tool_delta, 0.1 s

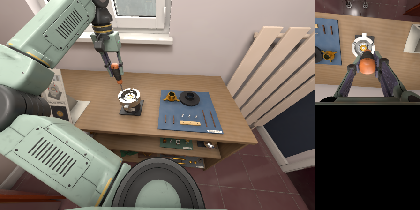R -186 252 434, 0 100 0, -100 0 0, 31. Base. Camera 520, 0 74 67, 100 0 0

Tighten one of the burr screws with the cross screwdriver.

R500500497500500453491 B500500500
